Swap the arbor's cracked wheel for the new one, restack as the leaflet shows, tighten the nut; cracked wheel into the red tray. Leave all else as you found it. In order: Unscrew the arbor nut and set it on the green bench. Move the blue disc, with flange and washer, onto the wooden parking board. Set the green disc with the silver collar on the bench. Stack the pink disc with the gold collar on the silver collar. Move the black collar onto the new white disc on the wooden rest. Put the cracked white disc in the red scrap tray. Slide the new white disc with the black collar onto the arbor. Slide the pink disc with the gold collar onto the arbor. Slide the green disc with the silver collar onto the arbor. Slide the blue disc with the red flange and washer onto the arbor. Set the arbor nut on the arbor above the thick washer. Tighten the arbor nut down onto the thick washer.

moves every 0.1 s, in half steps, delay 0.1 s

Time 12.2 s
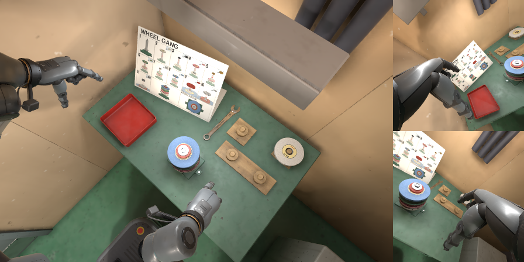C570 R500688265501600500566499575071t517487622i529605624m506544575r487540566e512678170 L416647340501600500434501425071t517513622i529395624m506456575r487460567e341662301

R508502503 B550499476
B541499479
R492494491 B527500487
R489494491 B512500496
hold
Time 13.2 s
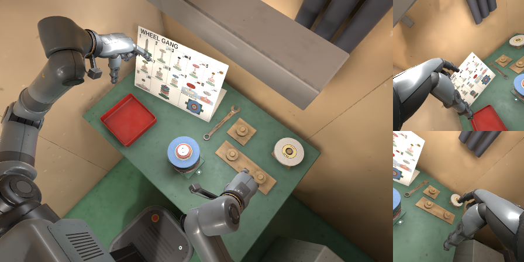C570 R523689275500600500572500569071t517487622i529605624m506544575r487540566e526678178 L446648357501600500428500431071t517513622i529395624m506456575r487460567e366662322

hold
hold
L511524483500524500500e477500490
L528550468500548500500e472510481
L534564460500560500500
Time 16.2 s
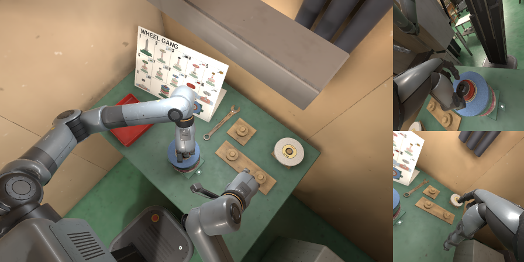C570 R524689275500600500572500569071t517487622i529605624m506544575r487540566e526678178 L481716313500600500492500600015t517475607i526432608m506456574r487460567e397674321

L502518501500502500500i500501501m500500501r500500501
L500512500t500496500i500504500r500500501
Li500504500
Lt500497500i500505500
Lt500498500i500504500
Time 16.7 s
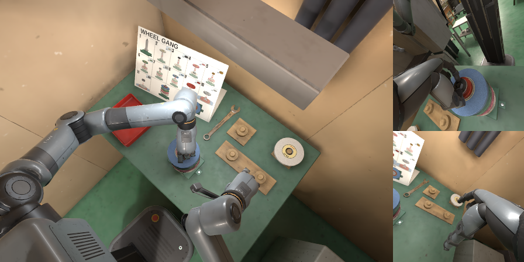C570 R524689275500600500572500569071t517487622i529605624m506544575r487540566e526678178 L481720313500600500496500600009t517472607i526436608m506456575r487460567e398675320

Lt500498500
L500500500t500502500i500501500
L500500500500496500500t501496498i500505497m500500498r500500498
L500502500500472500500t501490495i499510494m500500497r500500497
L500502503500448500500t502487494i499513493
L500500503500436500500t502489495i499512494m500500497r500500497
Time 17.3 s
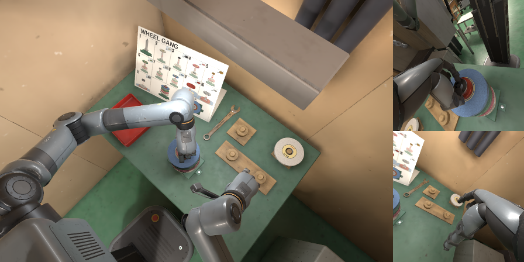C570 R524689275500600500572500569071t517487622i529605624m506544575r487540566e526678178 L481720313500600500482500598006t517470607i525439608m506456573r487460565e396676320

L500500503501430498500t502488495i499513494m500500497r500500497
L498502503501414498500t502489495i499512494m500500497r500500497
L498502503500396500500t502489496i499511495m500500497r500500497
L496502502500388500500t502490496i499510495m500500497r500500497e426538442
L496502502501386498500t502491497m500500497
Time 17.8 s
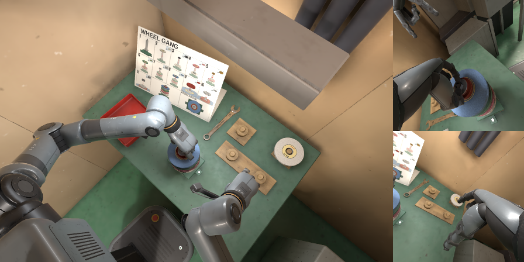C570 R524689275500600500572500569071t517487622i529605624m506544575r487540566e526678178 L481720314499600500416499555005t516469607i525439608m506456569r487460560e379681313

L496502499501386498500t502492497i499509496m500500497r500499498e466554417
L496500499503386500500t502493497i499508496m500500497r500499498
L496500499502386501500m500500497
L497500498503386500500t502494497i499507496m500499498r500499499
L495498496503386500500t502495498
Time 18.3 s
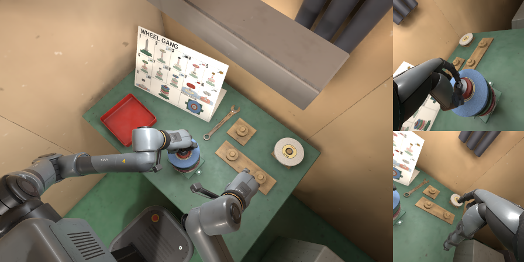C570 R524689275500600500572500569071t517487622i529605624m506544575r487540566e526679178 L480720315500600499412499453005t517469607i525439609m506456564r487459557e373695292

L497498495500386500500r500499499
L498498493502386501500i499507497e591524442
L498496493502392501500t501496499i500505498e592510471
L499496494502430501500t500499499i500502499
L501496496502470501500t500501500i500499500r500500501
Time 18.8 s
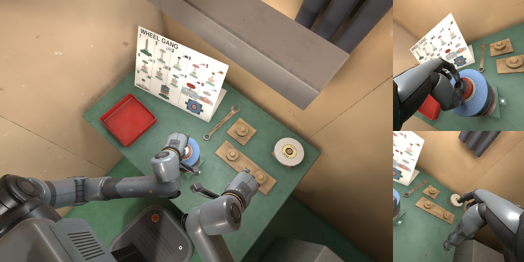C570 R524689275500600500572500569071t517487622i529605624m506544575r487540566e526678178 L479719314501600500492500400006t517470607i525439609m506455563r486458556e392704275

hold
Lt500502500i500498500
Lt500503500i500498499
Lt500504500i500495499m500501502r500501501
Lm500501505r500501505
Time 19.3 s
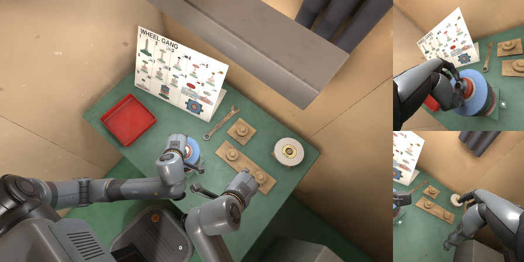C570 R524689275500600500572500569071t517487622i529605624m506544575r487540566e526678178 L479719314500600500499500400010t517472607i525436609m506455563r486458557e396704274

L498500499500506500500m500500506r500502506
L497502500499546502500m500500506r500502506
L498504503499588502500m500500506r500501505e416488546
L496504505500606500500m500501505
L499500504498610499500
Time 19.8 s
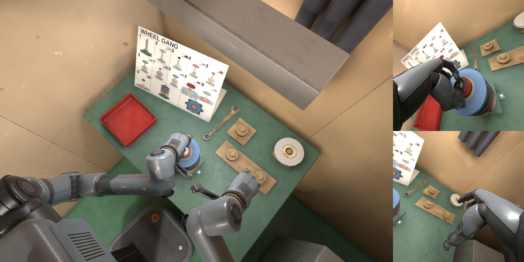C570 R524689275500600500572500569071t517487622i529605624m506544575r487540566e526678178 L479720314499600500457500410014t517475607i526432609m506456572r487460565e387703279

L503500502497612500500e423454575
L504500501498612499500
L504498501498610499500
L504498501498610499500
L503498502497610500500
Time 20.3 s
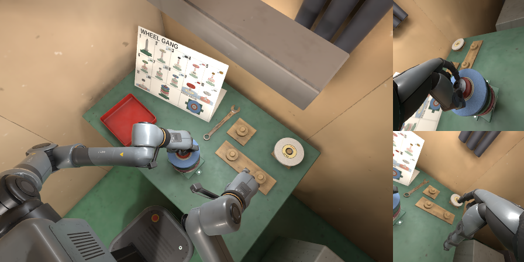C570 R524689275500600500572500569071t517487622i529605624m506544575r487540566e526678178 L480720314499600501400499490014t517475607i526432608m506457574r487460566e370690299

L503498502497610500500e535442576
L504498501497610500500
L504496498497610500500
L502496497497612500500
L502496497497612500500t500498500i500502500
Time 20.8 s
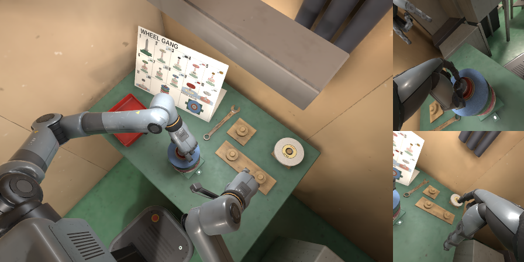C570 R524689275500600500572500569071t517487622i529605624m506544575r487540566e526678178 L481720314500600501440499580014t517475607i526432609m506457574r487460566e380676318

L500496497499612502500t500496500i499504500
L500498497499604502500
L501498498498566503500t500497500i499504500
Li499504500
Lt500498500
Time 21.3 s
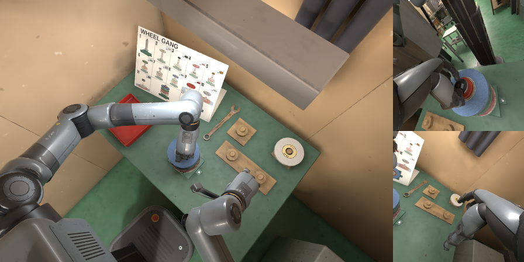C570 R524689275500600500572500569071t517487622i529605624m506544575r487540566e526678178 L482719313500600500517500599007t517471607i525437609m506457574r487460566e402670324

Lt500498500i500499500
Lt501501500i500501500
L500500500t501498499i500505498m500500498r500500499
L500500500501476498500t501494497i499509496m500500497r500500497
L499500502501432498500t501493497i499509496
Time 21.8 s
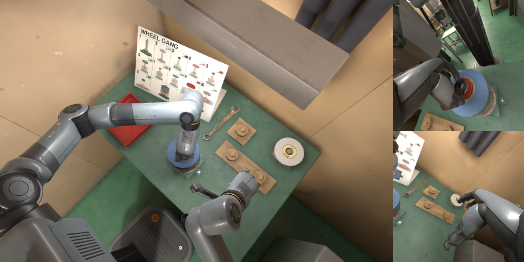C570 R524689275500600500572500569071t517487622i529605624m506544575r487540566e526678178 L481719313500600500515500599006t517470607i525439609m506457573r487460566e403670324

L499500504501402498500t501492497i499509496m500500497r500500497
L499502504500392500500m500500497r500500497
L498502503500390500500m500500497e405526469
L496504502501390498500m500500497r500500497
L496504502501392498500m500500497r500500497
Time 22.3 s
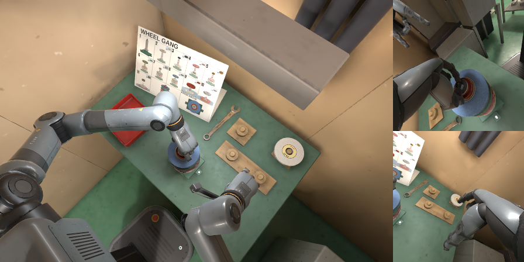C570 R524689275500600500572500569071t517487622i529605624m506544575r487540566e526678178 L481719314499600500430499571005t516469607i525439609m506457569r487460561e383675320

L494504501501392498500t502493498i499508497m500500497e436540442
L494506501501390498500t502494498i499507497m500500497r500499498
L493506499501390498500e482566417
L494506498501390498500t502495498m500499498r500499499
L494506498500390500500r500499499
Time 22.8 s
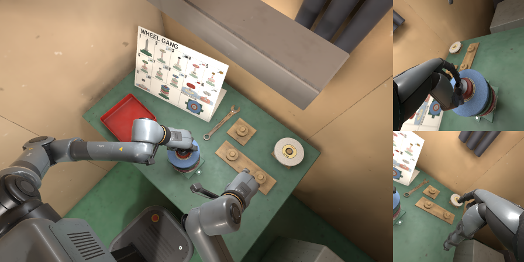C570 R524689275500600500572500569071t517487622i529605624m506544575r487540566e526678178 L480719314500600500402500478005t517469607i525439609m506456564r487459558e369686304

L495504496500390500500m500499499r500499499
L494504495502390501500i500507497r500499499
L495504493502390501500
L495504493502390501500
L496504492502414501500t501498499i500503498
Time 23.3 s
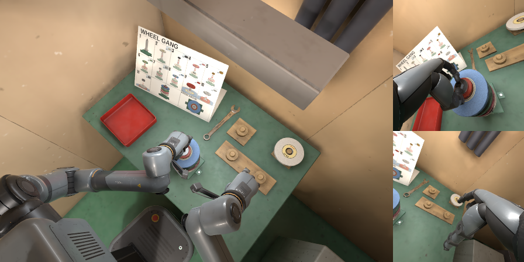C570 R524689275500600500572500569071t517487622i529605624m506544575r487540566e526678178 L479719314501600499468500405005t517469607i525439609m506455563r486458556e384701283

L497502495500454503500t499500500i500500501
L497504498500508503500t500501500i500499500e493498509
L497504500500564503500t500502500i500499500
L499502502499598502500t500503500i500498499
L502500501499610502500t500504501i500498499e408466562
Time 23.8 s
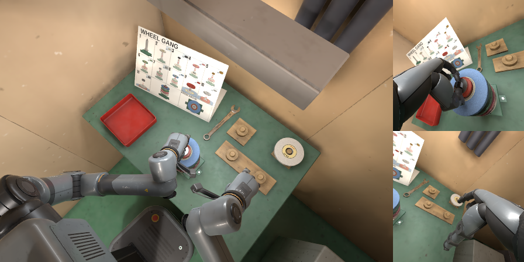C570 R524689275500600500572500569071t517487622i529605624m506544575r487540566e526678178 L479720314500600500468500405008t517470607i525436610m506455563r486458556e389703280

L504500501499612502500t500505501i500495500m500501504r500501504
L506500499497610500500t500503501i500496500m500500506r500502506
L504500501498610499500i500496500m500499507r500502507
L504500501498610499500i500498500m500500506r500501506
L503498502497610500500m500500505r500500504
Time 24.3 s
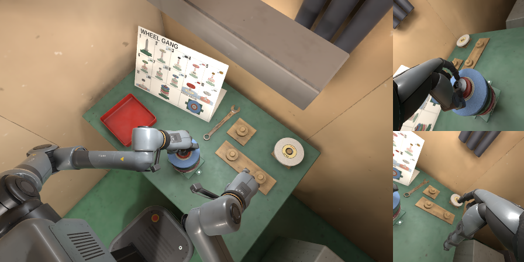C570 R524689275500600500572500569071t517487622i529605624m506544575r487540566e526678178 L480720314499600501402499478015t517475608i526431609m506455570r487460563e370691298

L503498502497610500500m500501504r500500503
L504498501497610500500i500501500e544446567
L504498498497610500500
L504496495497612500500
L504496495497612500500
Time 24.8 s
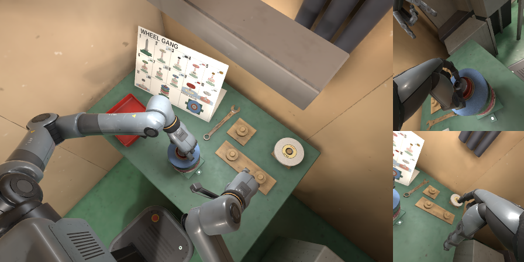C570 R524689275500600500572500569071t517487622i529605624m506544575r487540566e526678178 L481720314499600501430499572015t517475608i526432609m506456575r487460567e377675318

L502496497497612500500t500495500i499505500
L502498497497610500500
L502496497499586502500
L501496498499544502500i499505500
hold
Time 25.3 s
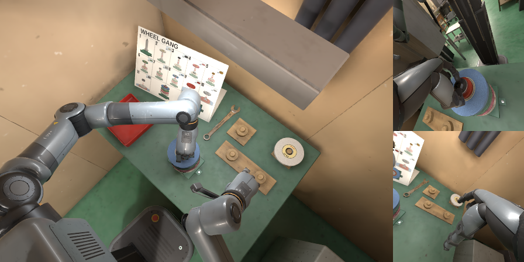C570 R524689275500600500572500569071t517487622i529605624m506544575r487540566e526678178 L482719313501600500512500599008t517470608i525436609m506456575r487460567e400669324

Lt500499500i500499500
Lt501501499i500501499
L500500500t501497498i500505498m500500498r500500498
L501500498500492500500t501496498i499507497m500500497r500500497
L500500500502456501500
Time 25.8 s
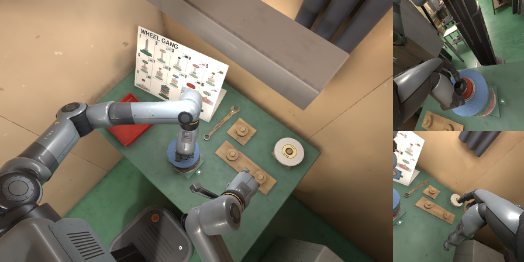C570 R524689275500600500572500569071t517487622i529605624m506544575r487540566e526678178 L481719313500600500513500599006t517470607i525439609m506456574r487460566e402669324

L500500503500416500500t501494498i500507497m500500497r500500497
L499502504501396498500i500508497m500500497r500500497
L498502503501392498500t501492497i499508496m500500497
L498504503501392498500i499509496m500500497r500500497
L498504503500392500500m500500497e415526459
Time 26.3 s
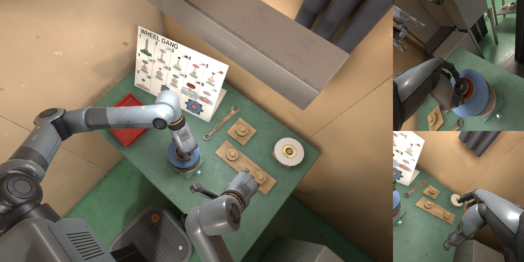C570 R523689275500600500572500569071t517487622i529605624m506544575r487540566e526678178 L481719314500600501436499577005t517469607i525439609m506456569r487460561e384672322

L495504503501392498500t502493497m500500497r500500497
L494506501501392498500e447548438
L494506501501392498500t502494498i500508497m500500497r500499498
L494504498501392498500m500499498
L494504498502392501500m500499498r500499499
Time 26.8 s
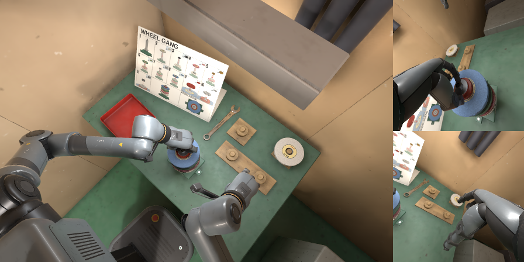C570 R524689275500600500572500569071t517487622i529605624m506544575r487540566e526678178 L480719314500600500401500487005t517469607i525439609m506456565r487459558e368683308

L494506498502390501500r500499499
L494506495502390501500t501495498i499507496r500499499
L494504495502392501500r500499499
L495504493502392501500t501496499
L495504493502398501500t501497499i500505498
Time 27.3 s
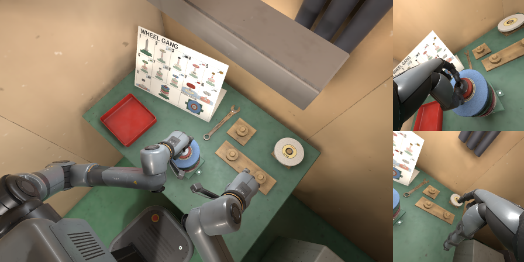C570 R524689275500600500572500569071t517487622i529605624m506544575r487540566e526678178 L479719314501600499459500409006t517469607i525439609m506455563r486458556e381699287

L495502493500432503500t500499500i500502500
L497502495500478503500t500501500i500499500
L497504498500538503500i500499500
L497504500500586503500t500502500i500498500e420482549
L499502502499606502500t500503500i500498500
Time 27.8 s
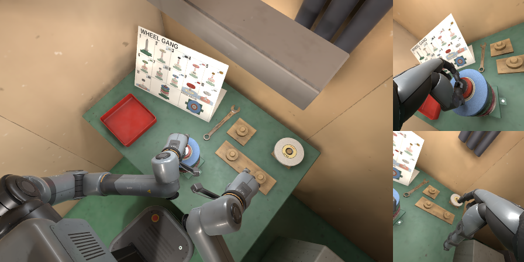C570 R524689275500600500572500569071t517487622i529605624m506544575r487540566e526678178 L479719314500600500477500403008t517470607i525437609m506455563r486458556e391703280

L502502501499610502500t500505501i501495499m500500502r500501502
L506500499499612502500m500501506r500501505e424446570
L506500499499612502500i500497499m500502507r500502508
L504498501497610500500i500499500m500501507
L503498502498610499500i500501501m500500506r500501505
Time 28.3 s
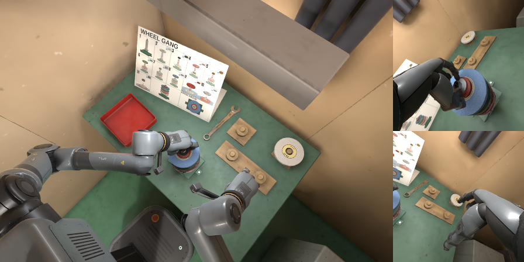C570 R524689275500600500572500569071t517487622i529605624m506544575r487540566e526678178 L480720314499600500405499468014t517475608i526431608m506457569r487459562e370690299

L503498502498610499500r500500503
L504498501497610500500e534438573
L504498498497610500500
L504498498497612500500
L504498498497612500500
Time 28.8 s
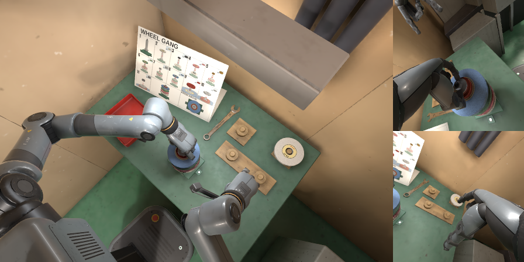C570 R524689275500600500572500569071t517487622i529605624m506544575r487540566e526678178 L481720314500600501423499564014t517475608i526433609m506456574r487460566e375673319

L502496497497612500500t500497500i500503500m500500501
L501496496499612502500t500495500i499505500
L501496496499604502500i499505500
L501498496499566502500t500497500i500505500
Lt500498500
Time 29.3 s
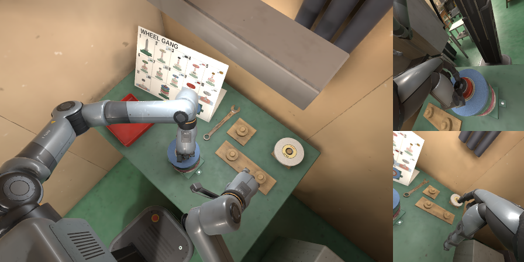C570 R524689275500600500572500569071t517487622i529605624m506544575r487540566e526678178 L481719313501600500508500600008t517471608i525437609m506456575r487460566e398668325

Li500500499
L499498502500502500500t500500499i500503498m500500499
Lt501496497i500507496m500500497r500500497
L500500500t501493496i499510495
L500500500500492500500i499509496m500500497r500500497
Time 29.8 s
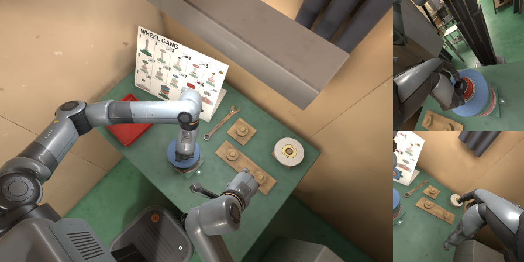C570 R524689275500600500572500569071t517487622i529605624m506544575r487540566e526678178 L481719313500600500513500599006t517470607i525439609m506456573r487460565e402668325

L500500503500456500500t501492498i499510496m500500497r500500497
L499500504500416500500m500500497r500500497
L499502504501396498500t501493498i499509496m500500497
L498502506501392498500m500500497r500500497
L496504505500390500500t502495498i500507496m500500497
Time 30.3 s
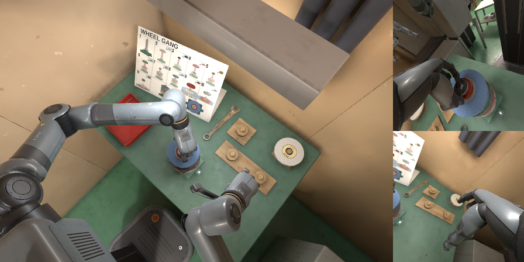C570 R524689275500600500572500569071t517487622i529605624m506544575r487540566e526678178 L481719313500600500453500588005t516470607i525440609m506456569r487460561e388670324

L496504505500392500500t502496499i500507497m500500497r500499497e417520463
L495504503501392498500i500506497m500500497
L493504502501392498500t502497499e447546441
L494504501501392498500t501497499m500499498r500499499
L494504498501392498500
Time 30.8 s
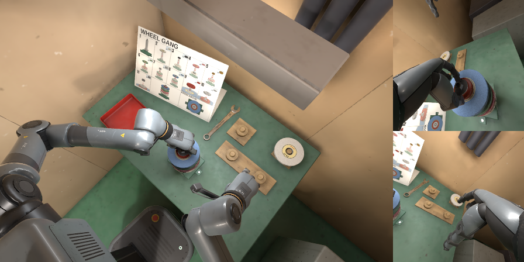C570 R524689275500600500572500569071t517487622i529605624m506544575r487540566e526678178 L481719314500600500400500507006t517470607i525439609m506456565r487459557e369677314

L494504498503392500500
L492504497502390501500
L494504495500390500500
L494504495502392501500t501496499r500499500
L494502495502392501500
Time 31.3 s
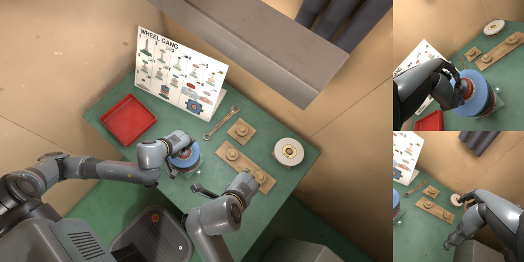C570 R524689275500600500572500569071t517487622i529605624m506544575r487540566e526678178 L479719314501600499441500419006t517470607i525439609m506455564r487458557e376695293

L493502492502398501500t501497499i500505498
L496502492502432501500t500499499i500502499r500501500
L497502495502478501500t500501500i500499500r500501500
L497502498500536503500t500502500i500499500e465492526
L497502500500584503500t500503500i500498500
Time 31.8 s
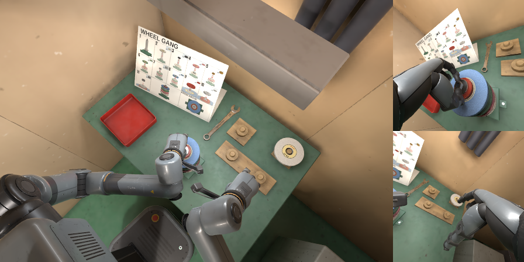C570 R524689275500600500572500569071t517487622i529605624m506544575r487540566e526678178 L479719314501600500493500400007t517470607i525438609m506455564r487458557e393702281

L499502502499606502500t500503500i500498500
L502502501497610500500t500504500i501495499m500500502r500500502
L506500499497610500500m500501505r500501505e424442570
L504500498500610500500t500502501i500496500m500500506r500501505
L503498500500610500500i500499500m500500506r500501506
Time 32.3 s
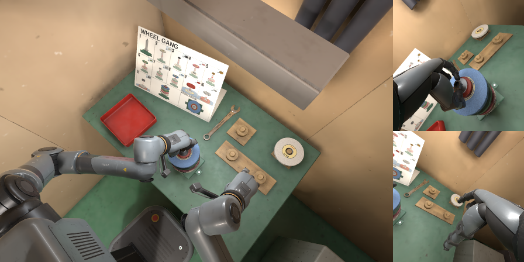C570 R523689275500600500572500569071t517487622i529605624m506544575r487540566e526678178 L479719314499600500414499449014t517475607i526432609m506456567r487459560e372692297

L504498501497610500500m500500506r500501505
L503498502497610500500i500501500r500501504e509424579
L504498501496610499500m500500503
L506496499496608499500r500500501e555456553
L504496498497608500500m500500501
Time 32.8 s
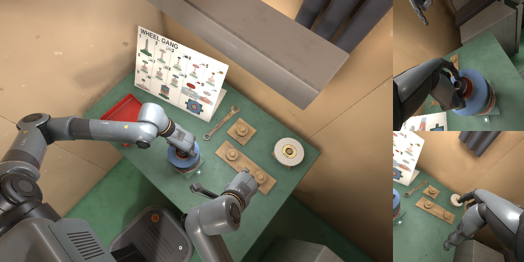C570 R524689275500600500572500569071t517487622i529605624m506544575r487540566e526678178 L481720314499600501411499546015t517476608i526432609m506456574r487460566e371673317

L504496495497610500500
L504496495497612500500t501497500i500503500
L502496497497610500500t500495500i499505500
L501496496499602502500
L501496496499566502500t500497500i500505500
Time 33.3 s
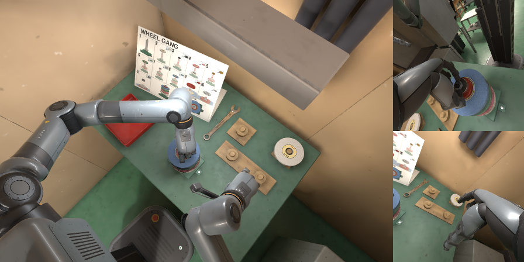C570 R524689275500600500572500569071t517487622i529605624m506544575r487540566e526678178 L481719313501600500491500600010t517472608i526436609m506456575r487460566e393668325

L500498497t500498500
Li500501500
Lt500502499i500501499
Lt501498498i500505498m500500498r500500499
Lt501494497i499508496m500500497r500500497
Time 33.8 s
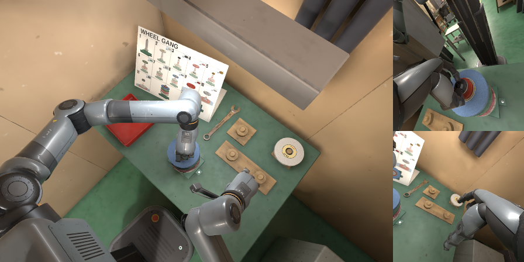C570 R523689275500600500572500569071t517487622i529605624m506544575r487540566e526678178 L481719313500600500510500599008t517471607i525438609m506456575r487460566e401666326

L502500501500478500500
L500500503500434500500t501496498i500506497m500500497r500500497
L499500504501404498500m500500497r500500497
L499502504501394498500t501495498i500507497m500500497
L496502505501392498500t501494498i499508496m500500497r500500497
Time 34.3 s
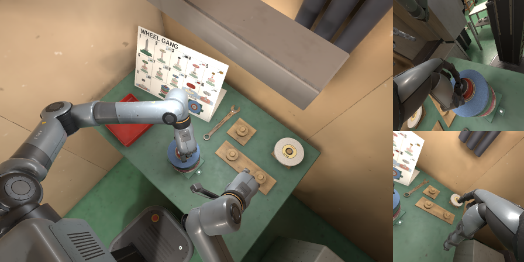C570 R524689275500600500572500569071t517487622i529605624m506544575r487540566e526678178 L481719313500600500460500592006t517470606i525439608m506456570r487460562e390668325

L496502505501392498500m500500497r500500497
L495504503500392500500m500500497
L495504503501392498500i499507496m500500497r500499498e440536453
L494504501501394498500m500500497
L493504499501394498500e484574426
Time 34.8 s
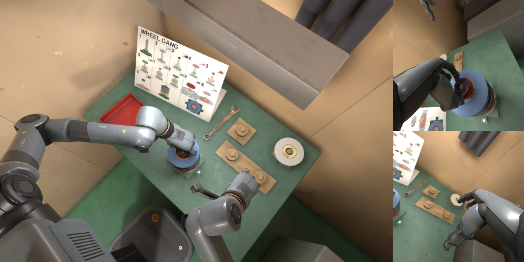C570 R524689275500600500572500569071t517487622i529605624m506544575r487540566e526678178 L481719314499600500401499516006t517470606i525439608m506456565r487459558e369673317

L493504499501392498500m500499498r500499499
L494502498503390500500
L492502497502392501500
L494502495502392501500
L494502495502392501500
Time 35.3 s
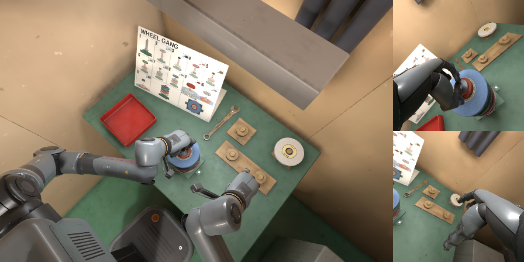C570 R524689275500600500572500569071t517487622i529605624m506544575r487540566e526678178 L479719314500600499434500425006t517469606i525439608m506455563r487458557e373693297

L495502493502392501500i499509496r500499499e596538443
L495502493502414501500t501498499i500504498
L497500495502454501500t499500500i500501500r500501500
L497500498499508502500t500501500i500499500r500501501
L497502500499564502500t500502500i500498500
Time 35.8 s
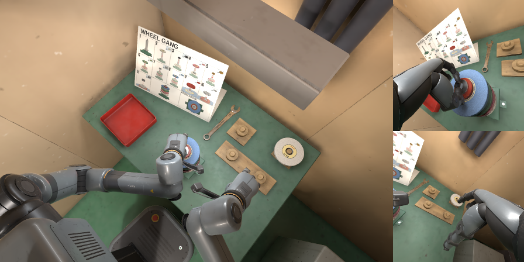C570 R524689275500600500572500569071t517487622i529605624m506544575r487540566e526678178 L479719314500600500497500400006t517469606i525438609m506455563r487458556e393701284

L499502502499596502500t500503501i500498500e408470555
L499502502500608500500t500504501i500497500
L502500501500610500500t500503500i500497500
L504500498499610502500i500498499
L506498499497608500500
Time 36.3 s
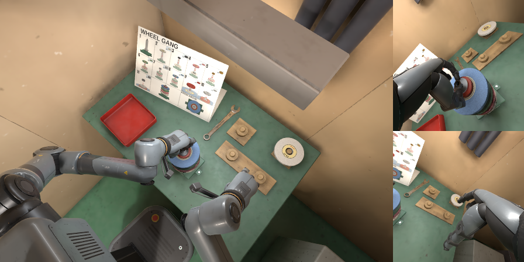C570 R523689275500600500572500569071t517487622i529605624m506544575r487540566e526678178 L479719314499600500420499440013t517474607i526434609m506455563r487458557e373692297

L504498501498608499500i500499500m500501505r500501504
L503498502498608499500t500501501m500502507r500501505
L503498502497608500500m500501508r500501505
L506496502497608500500m500500506r500501506
L506496499497608500500m500500505e564466545
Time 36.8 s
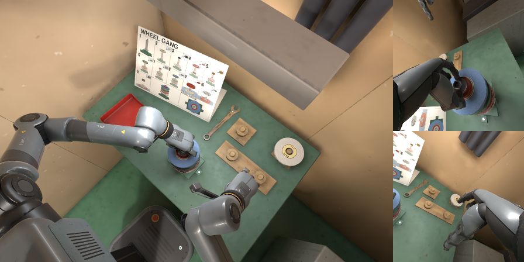C570 R523689275500600500572500569071t517487622i529605624m506544575r487540566e526678178 L480719314499600501406499535014t517475607i526432609m506457570r487459562e369672317

L505496497496610499500
L505496494496610499500m500500502
L504496495497610500500t500495500i499504500
L502496497499608502500
L502496497499584502500i499505500
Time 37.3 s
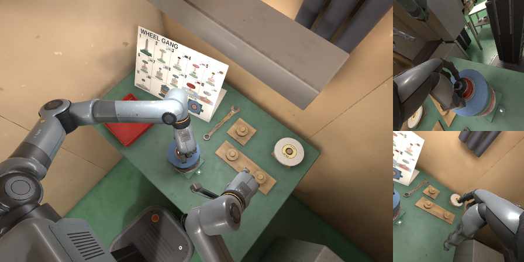C570 R524689275500600500572500569071t517487622i529605624m506544575r487540566e526678178 L481719313501600500479500598011t517473607i526434609m506456575r487460566e390667326

L500498497499544502500i499505500
L498498499t500499500
Lt500501500i500499500
Lt501500499i500502498m500500499
Lt501496498i500506497m500500497r500500498
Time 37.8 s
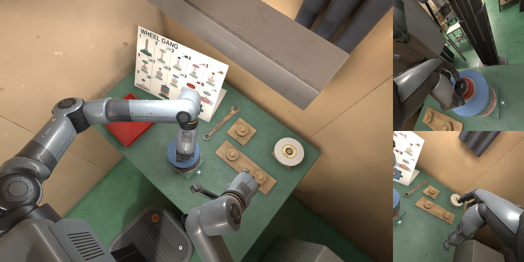C570 R524689275500600500572500569071t517487622i529605624m506544575r487540566e526678178 L481719313500600500508500600007t517471608i525438609m506456575r487460566e400665326

L500500500500492500500t501493497i499509496r500500497
L502500501500456500500m500500497
L500500503501416498500t501492497i499509496m500500497r500500497
L499502504501398498500m500500497r500500497
L498502506501394498500m500500497
